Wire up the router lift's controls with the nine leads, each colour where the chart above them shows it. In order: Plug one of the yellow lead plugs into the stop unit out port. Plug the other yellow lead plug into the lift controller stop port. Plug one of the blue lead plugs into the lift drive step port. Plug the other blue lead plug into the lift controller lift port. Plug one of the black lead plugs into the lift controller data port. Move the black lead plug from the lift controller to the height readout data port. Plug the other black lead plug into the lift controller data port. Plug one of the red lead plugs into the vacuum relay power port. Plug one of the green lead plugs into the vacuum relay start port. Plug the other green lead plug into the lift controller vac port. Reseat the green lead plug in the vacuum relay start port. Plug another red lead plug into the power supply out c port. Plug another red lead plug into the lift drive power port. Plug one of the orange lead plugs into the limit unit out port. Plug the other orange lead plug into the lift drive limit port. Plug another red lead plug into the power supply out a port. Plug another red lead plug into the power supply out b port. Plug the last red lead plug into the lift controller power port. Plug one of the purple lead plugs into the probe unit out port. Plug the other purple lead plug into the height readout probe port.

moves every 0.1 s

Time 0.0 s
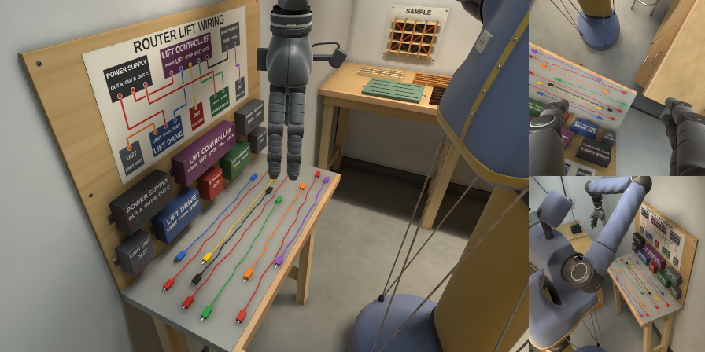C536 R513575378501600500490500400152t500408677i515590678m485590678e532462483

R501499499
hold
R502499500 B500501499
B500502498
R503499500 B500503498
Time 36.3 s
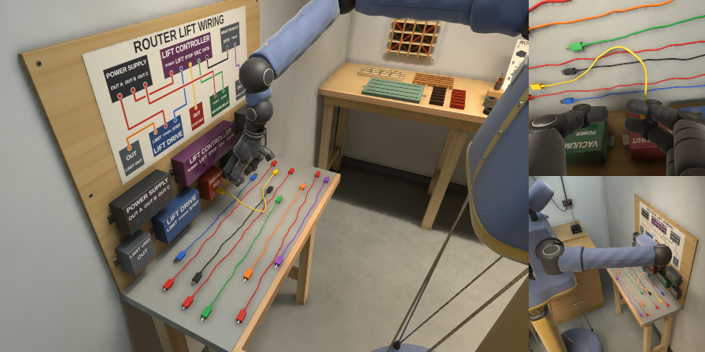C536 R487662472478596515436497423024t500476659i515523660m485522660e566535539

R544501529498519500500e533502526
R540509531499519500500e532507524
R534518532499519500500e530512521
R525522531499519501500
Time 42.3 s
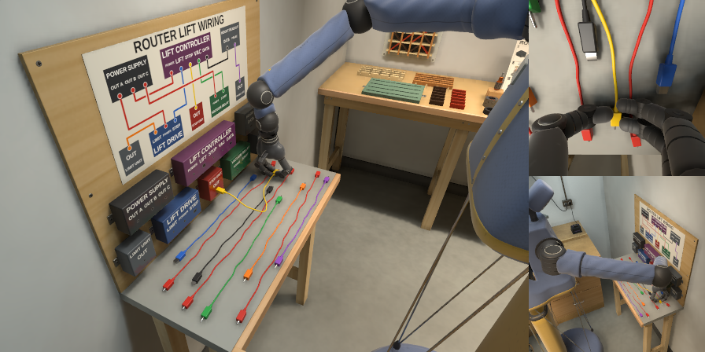C536 R512693518511598519414500551006t500483659i515508659m485515660e582552549

hold
R501499499
hold
hold
Rt500524484i500480488m500479489
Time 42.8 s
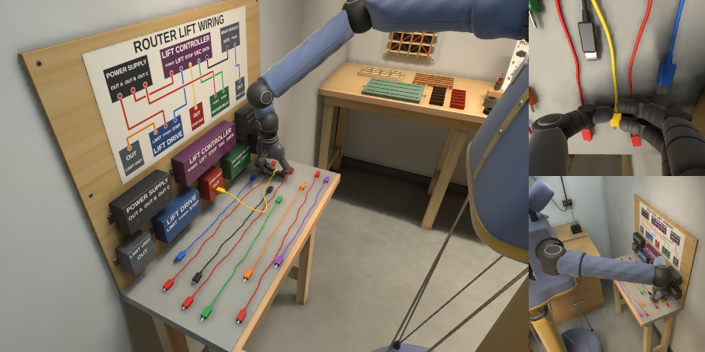C536 R512693518511598519414500551006t500483659i515508660m485514660e582552549

Rt500526481i500478486m500477487
hold
Rm500477486
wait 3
R503495499
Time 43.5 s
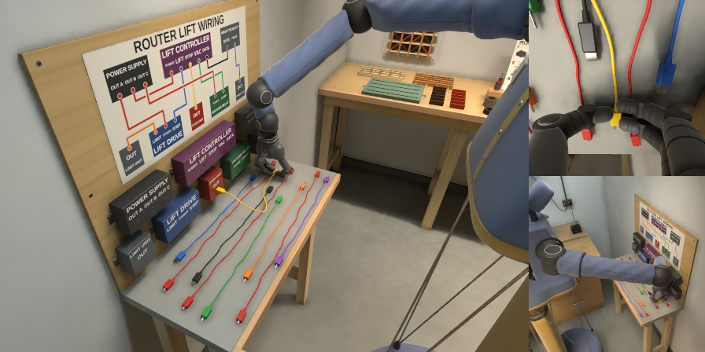C536 R512693518511598519414500551005t500483659i515508660m485514660e582552549

R504491498500499500500
R503486496500496500500t500526482i500478486m500478487
R503484494500492499500t500523484i500480488m500480489
R501486492500488499500t500521486i500482489m500483490
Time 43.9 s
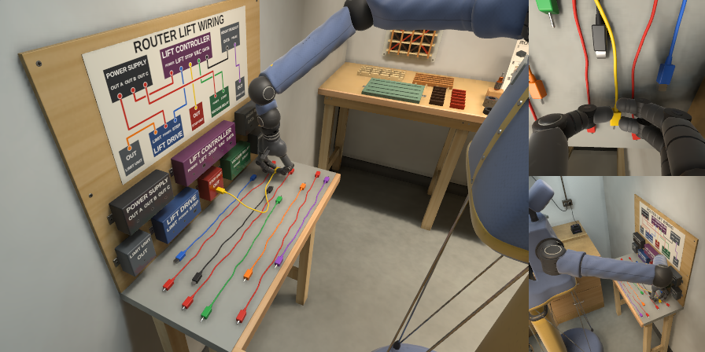C536 R513689517510598519411500546005t500483660i515508661m485514661e584550550

R500490490500484500500m500482490
R499492490501482500500e498491500
R499493490501481500500t500523485i500481488m500481489
R496493489500481500500t500525483i500479487m500479488
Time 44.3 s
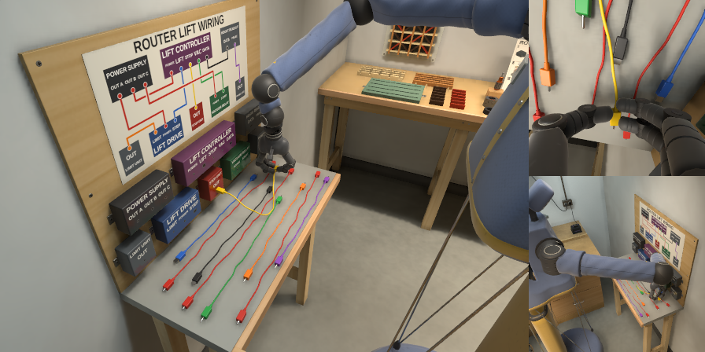C536 R513685514505597522403500523005t500483660i515508661m485513661e583546550

R496493488500481500500t500527481i500477485m500477486
R494492487500482500500t500528479i500476484m500476485
R492492485500482500500i500476483
R487490483501482500500e489491494
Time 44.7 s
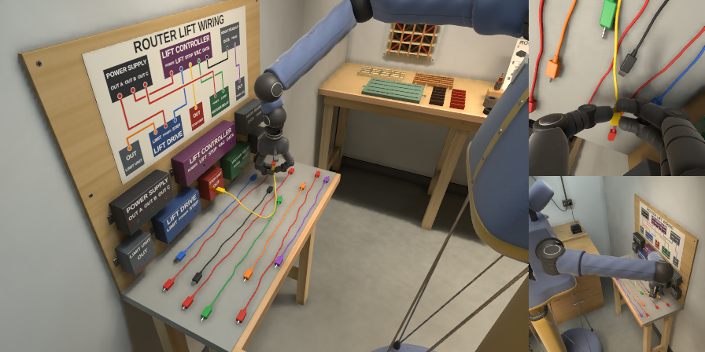C536 R510683509499597522400500495005t500483660i515508662m485513661e582544550

R484488479501481500500
R482484475500481500500t500527480i500477484m500477485
R481482472500482500500t500525482i500479486m500479487
R479477469500482500500
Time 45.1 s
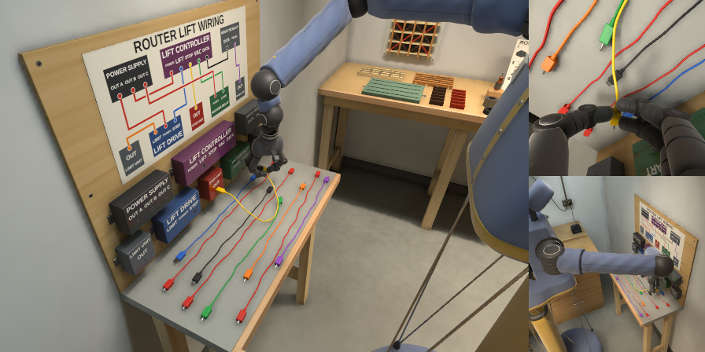C536 R502677499493597522405500468005t500483660i515508662m485513661e576539546

R479474466500481500500e481485486
R479470463500481500500t500523484i500480487m500481488e481482486
R479468463500482500500t500525482i500478486m500479487e482482487
R481468463500482500500t500527480i500477484m500477485e483484487
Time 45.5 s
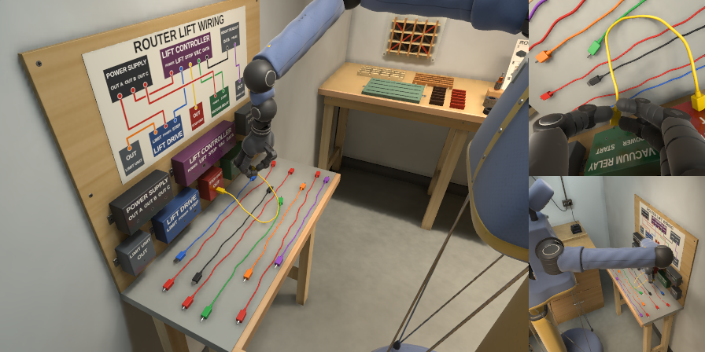C536 R493666485487597519417500444005t500483660i515508662m485513661e567532540

R482467464500481500500t500529478i500476483m500476484e485480487
R484467465500481500500
R484465465500481500500
R486467465500482500500
